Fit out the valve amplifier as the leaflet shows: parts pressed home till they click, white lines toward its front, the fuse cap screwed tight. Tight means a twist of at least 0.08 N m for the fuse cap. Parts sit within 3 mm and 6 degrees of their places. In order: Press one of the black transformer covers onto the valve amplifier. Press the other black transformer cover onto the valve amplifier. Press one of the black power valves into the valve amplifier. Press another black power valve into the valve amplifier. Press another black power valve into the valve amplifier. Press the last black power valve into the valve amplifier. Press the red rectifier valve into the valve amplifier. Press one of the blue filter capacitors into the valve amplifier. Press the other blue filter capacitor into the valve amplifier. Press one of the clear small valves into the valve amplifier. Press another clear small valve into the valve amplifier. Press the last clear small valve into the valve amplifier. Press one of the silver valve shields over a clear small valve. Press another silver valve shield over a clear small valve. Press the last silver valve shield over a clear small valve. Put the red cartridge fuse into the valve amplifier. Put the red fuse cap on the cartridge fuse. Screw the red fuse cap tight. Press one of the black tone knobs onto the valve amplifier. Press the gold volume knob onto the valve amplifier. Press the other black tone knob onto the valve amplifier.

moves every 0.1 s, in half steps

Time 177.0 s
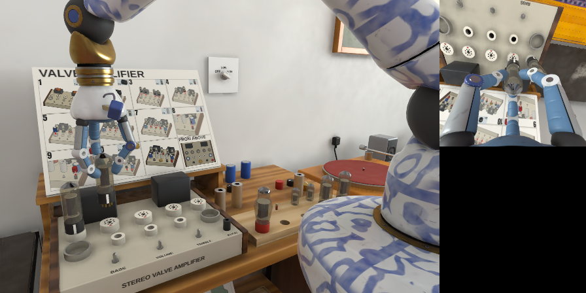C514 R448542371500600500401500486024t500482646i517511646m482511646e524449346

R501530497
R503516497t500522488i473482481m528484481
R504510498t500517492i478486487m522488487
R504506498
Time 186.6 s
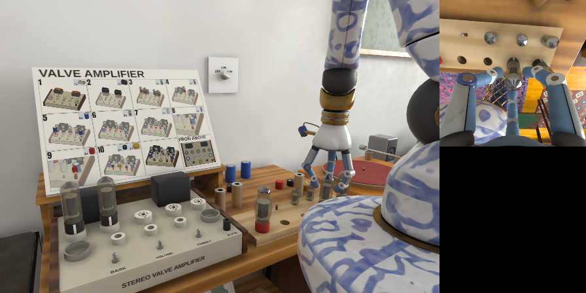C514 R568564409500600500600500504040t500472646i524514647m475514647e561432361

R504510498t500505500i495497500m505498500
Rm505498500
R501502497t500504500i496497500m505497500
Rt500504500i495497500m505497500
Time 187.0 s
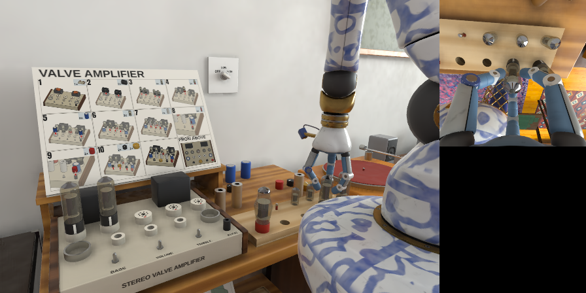C514 R568565409500600500600500504029t500477646i519511647m481511647e560433362

Rt500504500i498499500m505497500
Rt500504498i493496497m506496497
Rt500513493i481489489m518489489
Rt500521489i472484481m527484481
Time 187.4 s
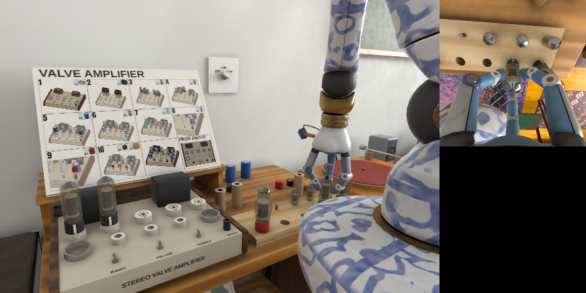C514 R568565409500600500600500504025t500479646i518510646m483510646e560433362

R504498498t500517492i477487486m522488486
R504492498i478488487m521488487
R503484497
R503474497
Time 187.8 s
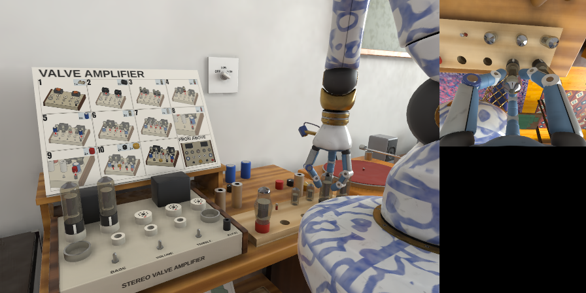C514 R568563409500600500600500504025t500479646i517510646m483510646e561432361

R501466497
R496454495500498500500
R489446494500492500500
R471444488499480498500t500519491i476486485m524486485
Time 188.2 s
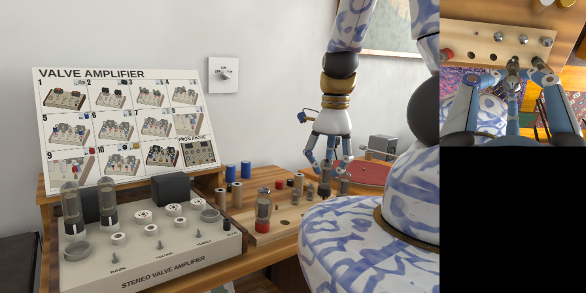C514 R566553409499600500600501509025t500479646i517510646m483510646e567429352

R452448483499466498500t500522489i473484482m526485482
R437456478502446499500t500524487i471483479m529483479
R427466476502428499500
R421476472499416498500
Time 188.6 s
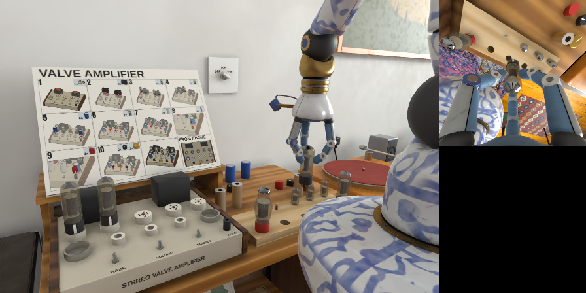C514 R551545405500600501585499552024t500479646i517510646m483510646e577427345

R418482474497410499500
R418486475498408501500
R418488475501408502500
R418488475501410502500
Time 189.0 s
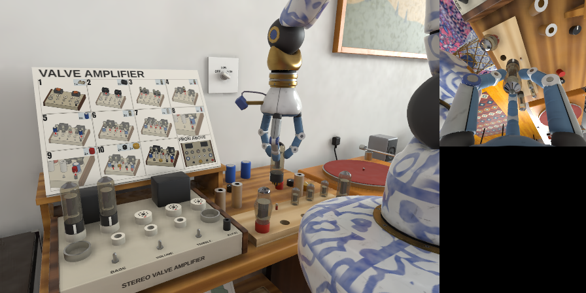C514 R535543402500600501540499592024t500479646i517510646m483510646e572427344

R418488475500410500500
R418488475500408500500
R418486475498408501500
R419486477498408501500
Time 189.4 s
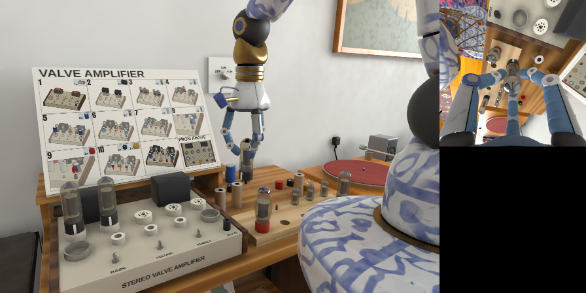C514 R516540397500600500471500596024t500479646i517510646m483510646e565428344

R419488477500410500500
R419488477500410500500e423524517
R419488477500410500500
R417490476501410502500
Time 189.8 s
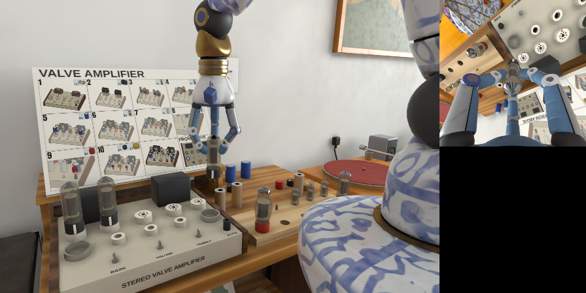C514 R495537392501600500412501547024t500479646i517510646m483510646e555431345

R419494477501416502500
R424506478500430500500
R429518480500448500500
R446532485499468503500
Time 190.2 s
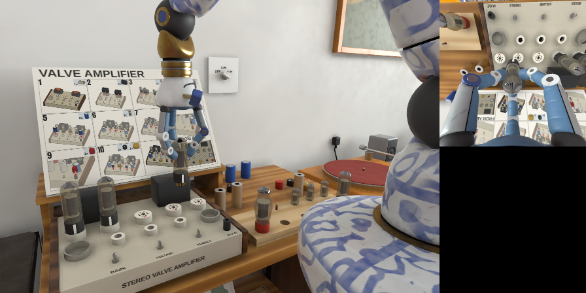C514 R480538388501600500400501503024t500479646i517510646m483510646e545435347

R469540489499482503500
R489536494501492502500
R498524496
R501514497t500521489i474484482m526484482
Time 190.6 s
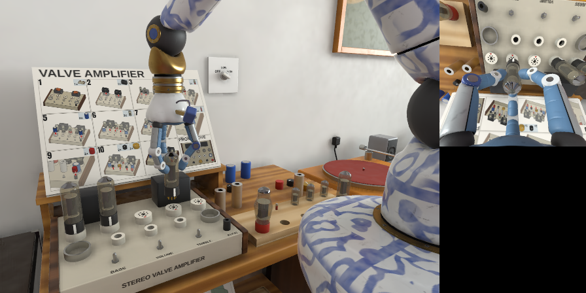C514 R476545387500600500400500494024t500479646i517510646m483510646e539438349

R503510497t500516492i479487488m520487488
R503506497
R503504497
Rt500517492
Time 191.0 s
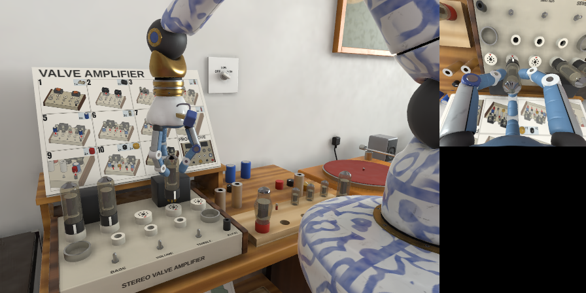C514 R476547387500600500400500495025t500479646i518510646m483510646e539439349

hold
hold
R502502499499502498500
R502506499500504496500
R504510498501502497500
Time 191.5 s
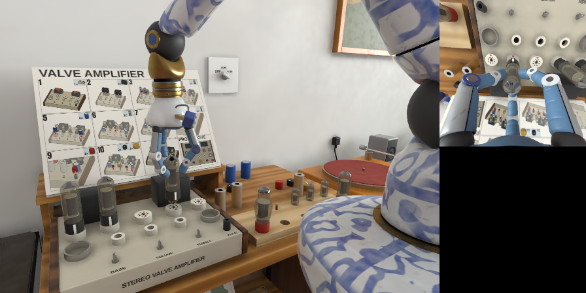C514 R476547387502600500400502496025t500479646i518510646m483510646e538439349

R503510497
R503508497
R501506497
R501508497
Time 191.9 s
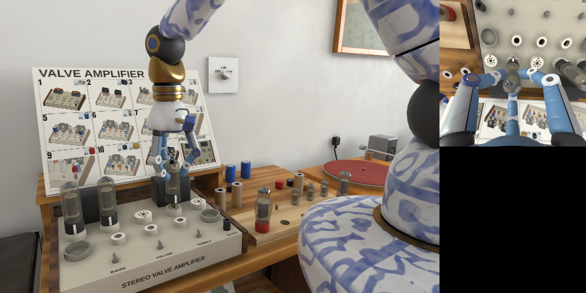C514 R476549387502600500400502496025t500479646i518510646m483510646e537440349

R503512497
R503516497
R501518497
R501520497t500520490i476485484m523486485
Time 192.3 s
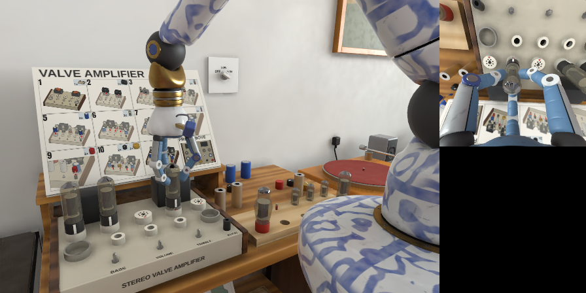C514 R476552387502600500400502496025t500479646i518510646m483510646e536441350

R501522497t500522489i474484482m526485483
R503528497t500524487i471483480m528483480
R501532497m529483480
Rt500523488
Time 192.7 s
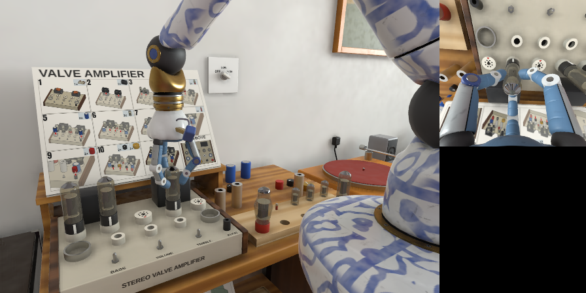C514 R476554387501600500400501496024t500480645i517510645m484510645e535441350

R503524497m529483480
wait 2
R503508497
R503494497
R503494497
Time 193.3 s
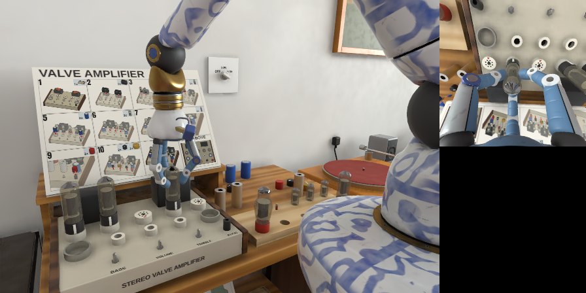C514 R476553387502600500400502496024t500479645i517510646m483510646e535441350

R503494497t500521489i473485482m526484482
Rt500522489i472484481m528484481
Rt500523487i470483479m529483479
R501496497t500518492i477487486m523487486
R501500497t500506497i492495496m508495496
R501504497t500499500i501500500m499500500e473524513
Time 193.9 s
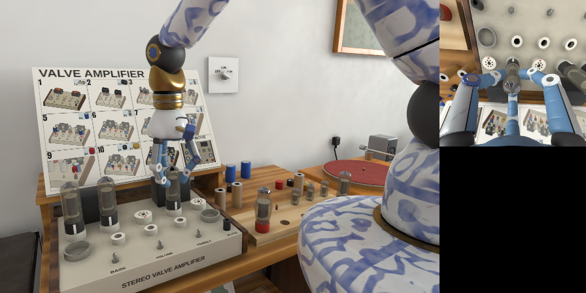C514 R476553387502600500400502496024t500479646i517510646m483510646e535441350

R503506497t500499500i501501500m499501500
Rt500499500i501501500m499501500
Rt500498500i502501500m499501500
Rt500497500i502501500m498501500
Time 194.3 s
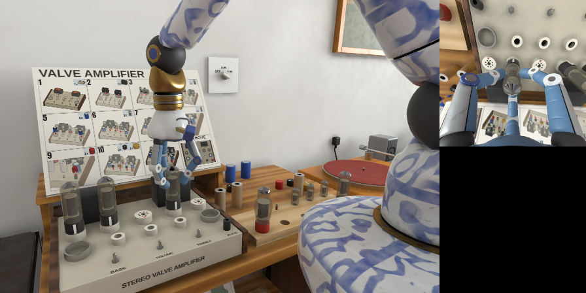C514 R476554387502600500400502496030t500477646i520511646m481511646e535442349

hold
Rt500500499
R501502497t500501500i502501500m498501500
Rt500499500m498501500
Rt500498501i502501500m498501500
Rm498501500
hold
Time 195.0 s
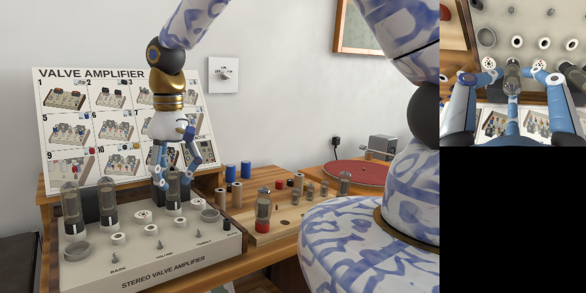C514 R476554387502600500400502496037t500473646i523513646m477513646e535442349

hold
R503488497
R503472497
R503450497
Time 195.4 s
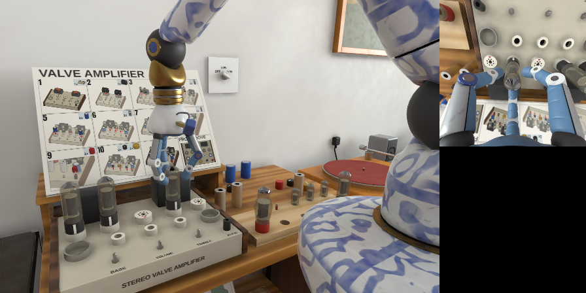C514 R476549387502600500400502496038t500473646i523513646m477514646e536441349

R503434497t500499500i501501500m499500500
R508428499500502500500
R515430500500506500500
R535446507499514498500
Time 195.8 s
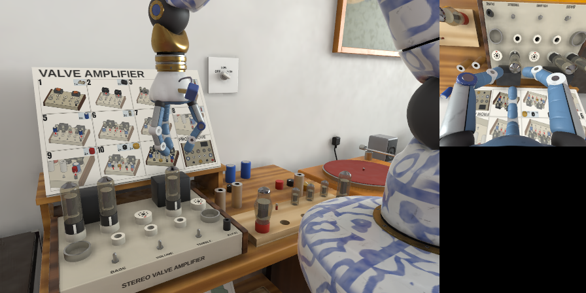C514 R479534388501600500400501500040t500472646i524514646m476514646e544436347

R557466513499526498500
R577484518502546499500
R591500521502564499500
R598510522502578499500
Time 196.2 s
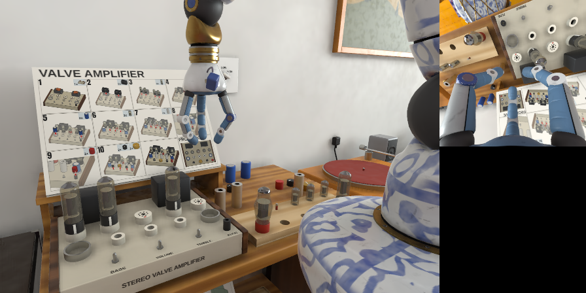C514 R496532393501600500408501538040t500472646i524514646m476514646e555431346

R599516524500588500500
R596518523500592500500
R595516521502592499500
R598516522502592499500
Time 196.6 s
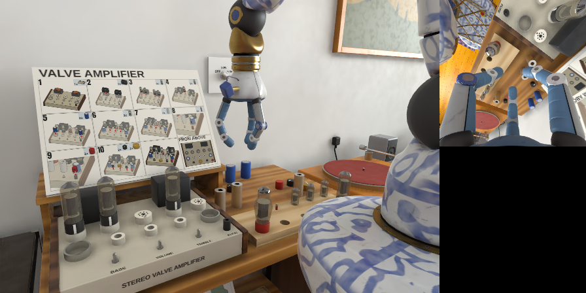C514 R517535399500600500454500589040t500472646i524514646m476514646e566428345

R598516522502592499500
R598516522499592498500
R597516520499592498500
R597516520502590499500
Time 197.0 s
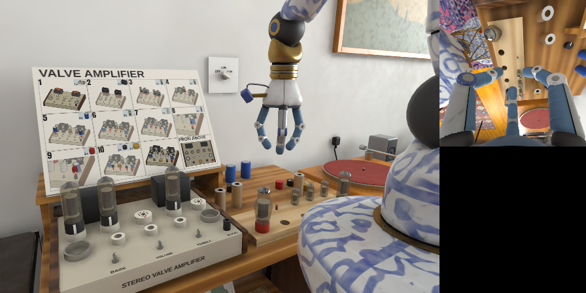C514 R538539405500600499523501597040t500472646i524514646m476514646e574427344

R597514520502590499500
R597514520502592499500
R597514520501592497500
R598514522501588497500e445508540
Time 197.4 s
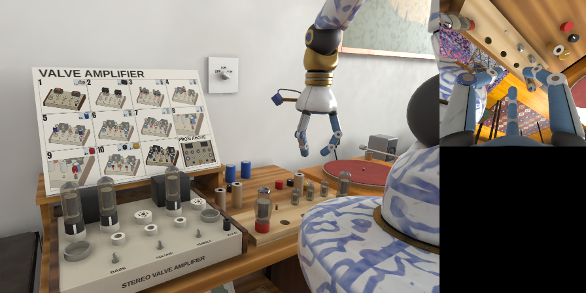C514 R559543410499600499580501560040t500472646i524514646m476514646e578427345

R598516522501584497500e436512548
R593516522501568497500e432516556
R586518520502550499500e430522566
R568524517502530499500
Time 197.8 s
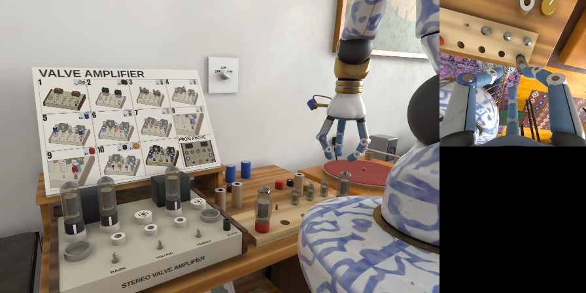C514 R578547416499600499599501517040t500472646i524514646m476514646e572428351

R548530511501516497500
R528528504
R511520500
R504512498
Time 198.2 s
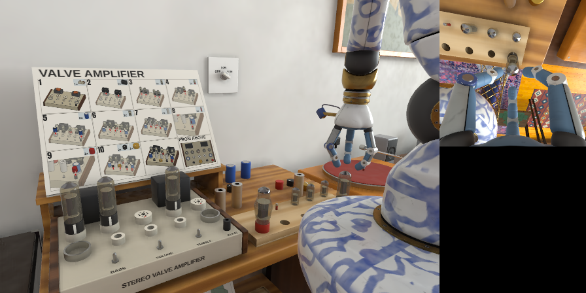C514 R583553417499600499599501512040t500472646i524514646m476514646e567431359

R501504497502500499500
hold
hold
R501500497
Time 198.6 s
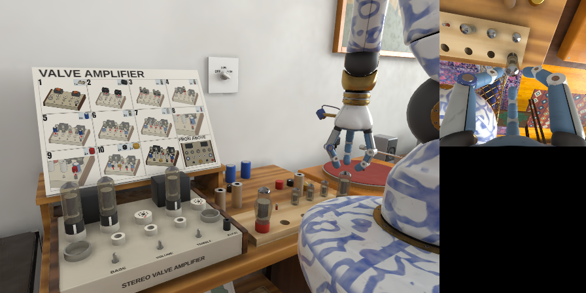C514 R583553418500600500599500512040t500472646i524514646m476514646e567431360

hold
hold
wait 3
R503496497
hold
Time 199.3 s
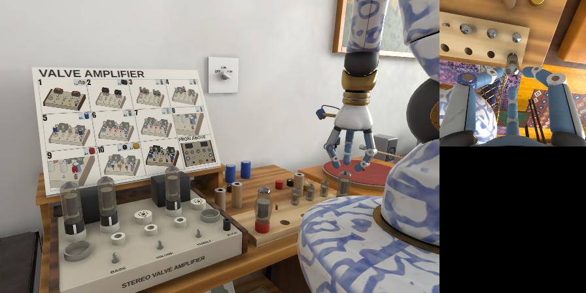C514 R583553418500600500599500513040t500472646i524514646m476514646e567431360

hold
hold
R500508496
R500518496500502500500
R503524497
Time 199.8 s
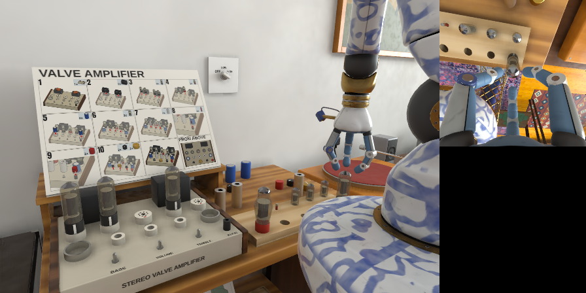C514 R583555417500600500599500512040t500472646i524514646m476514646e566431361

R503528497
R503532497
R501532497
R501526497
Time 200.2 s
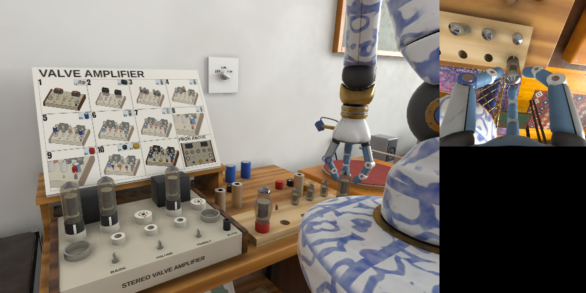C514 R583562417500600500599500512040t500472646i524514646m476514646e564434368

R503520497t500502500i498499500m502499500
R504512498t500504500i496498500m504498500
Rt500504500
R501502497t500504500i496498500m504498500
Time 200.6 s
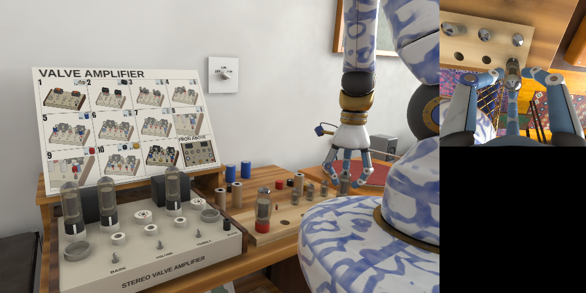C514 R583565417500600500599500512035t500475646i522513646m478513646e564435370

Rt500504500i496498500m504498500
Rt500504500i496498500m504498500
Rt500499500i501500500m504498500
Rt500501499i499498499m501499499
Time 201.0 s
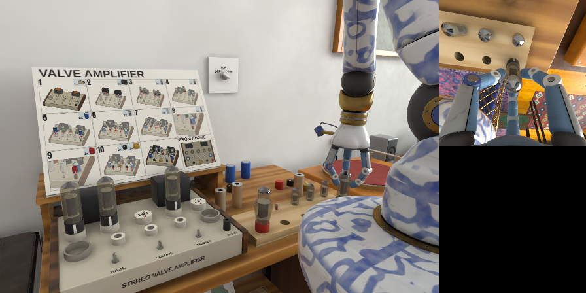C514 R583565417500600500599500512028t500478647i520512647m482511647e564435370

Rt500511496i487492494m512493494
Rt500519491i477487487m520488487
Rt500519491i477487486m521488487
Ri478487487
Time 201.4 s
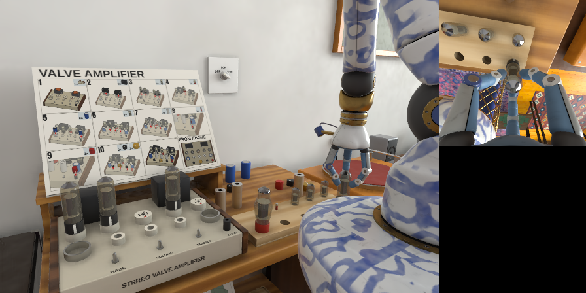C514 R583565417500600500599500512025t500480646i518511646m483510646e564435370

R504502498t500517492
hold
hold
hold
R501494497
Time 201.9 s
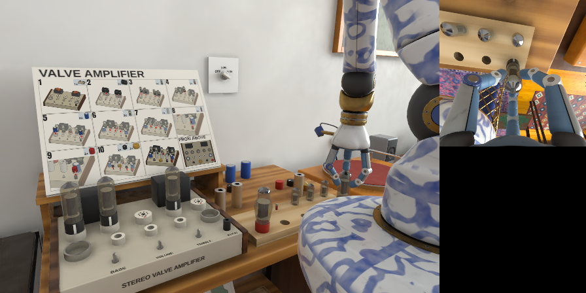C514 R583565417500600500599500512025t500480646i518511646m483510646e564436370

R501486497i479486488
R503476497
R503468497
R497458497500496500500
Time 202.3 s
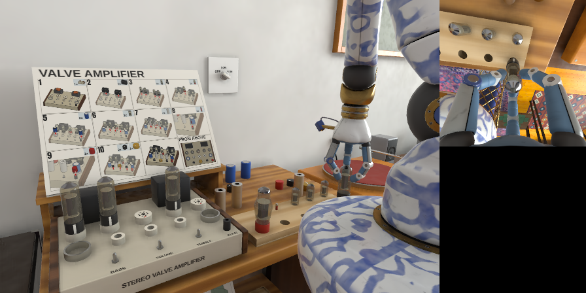C514 R583560417499600500599501512025t500480646i518511646m483510646e565433366

R488450496499490498500
R470448491499480498500t500519490i476485485m523486486
R452454483500466500500t500522488i473483482m525484483
R435464479500444500500t500524487i470482479m528483480
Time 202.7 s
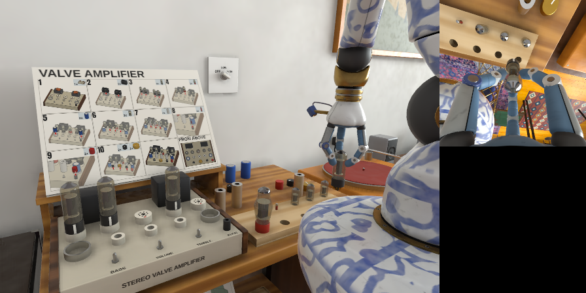C514 R576550416500600500596500528024t500480646i518511646m484510645e570429354

R425474477500426500500
R421482476500418500500
R421486476500412500500
R419490477500410500500
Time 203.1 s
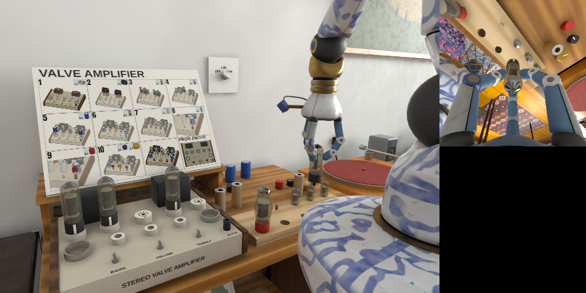C514 R559546412500600500562500578024t500480646i518511646m484510645e574427348

R419492477500410500500
R418492475500408500500
R420492475500410500500
R421492476498410501500
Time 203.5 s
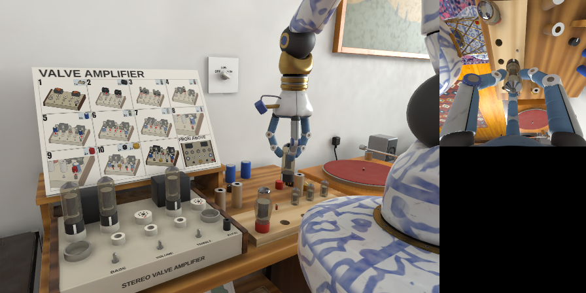C514 R541544407501600501497499600024t500480646i518511646m484510645e571427347

R419494477498410501500
R419494477501410502500
R419492477501410502500
R420492479500410500500
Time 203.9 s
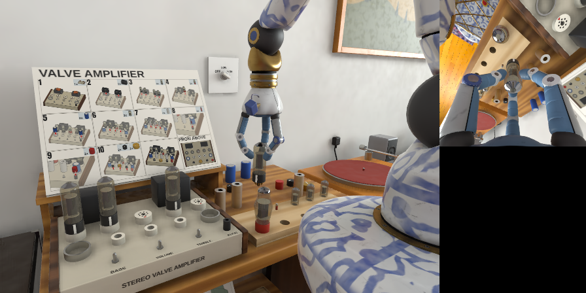C514 R522543403500600501433500574024t500480646i518511646m484510645e565428348

R419494477500410500500
R419492477498412501500e433524526
R422492478498416501500e433526526
R422496478501430502500e433526528
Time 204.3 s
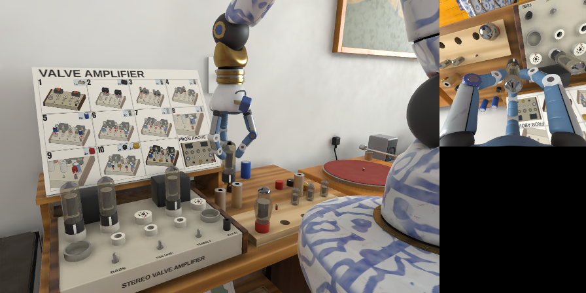C514 R504541398501600500401501516024t500480646i518511646m484510645e557431349

R424498479501446502500
R438508482501466502500
R457520485501482502500
R479524491t500522488i474483482m524484483
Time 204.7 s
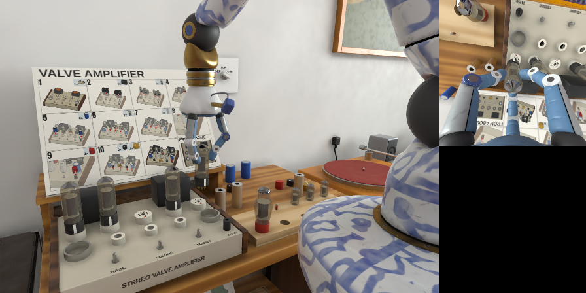C514 R490543395500600500401500487024t500480646i518511646m484510645e549434351

R493520494t500519490i476485485m522486486
R500514496500500500500t500517492i479486488m519487489
R501510497
R502506499
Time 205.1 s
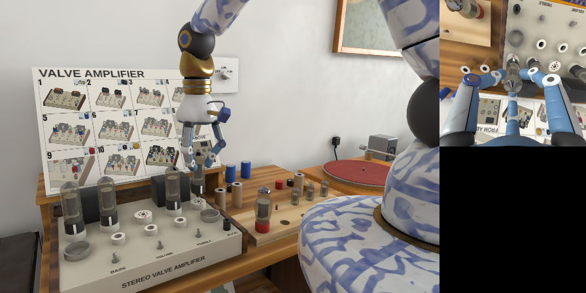C514 R489546395500600500401500486025t500480646i518511646m483510646e546435352

hold
R503502497
hold
hold
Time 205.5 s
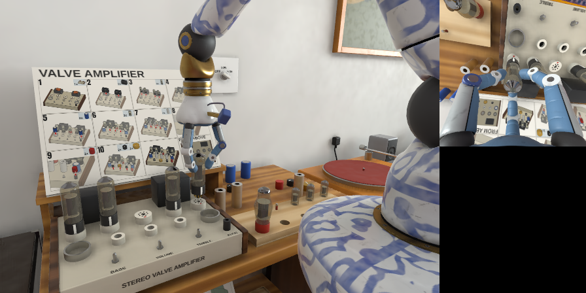C514 R489547395500600500401500486025t500480646i518511646m483509646e546435352

hold
R501502497500502500500
R498506496497506499500
R498508496
R501510497
